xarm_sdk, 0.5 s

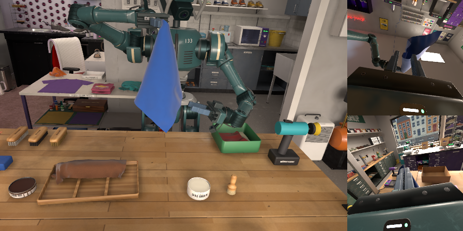R 554 -73 544, 94 33 -3, 33 -94 0, 2. L 504 60 246, 15 -95 29, 99 16 0, 32. Base. Camera 1352 -60 604, -90 5 -43, 3 100 6
right.set_servo_cartesian([554.0, -72.9, 543.7, -176.6, -88.0, 16.1])
right.set_gripper_position(15)
left.set_servo_cartesian([503.9, 60.4, 246.1, 0.1, 73.3, -80.8])
left.set_gripper_position(251)
base.move(0.0, 0.0, 0.0)

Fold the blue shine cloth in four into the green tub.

right.set_servo_cartesian([549.1, -69.5, 593.1, -177.2, -88.1, 16.6])
right.set_gripper_position(26)
left.set_servo_cartesian([511.4, 42.0, 277.8, -0.3, 62.7, -76.7])
base.move(0.0, -0.2, 0.0)
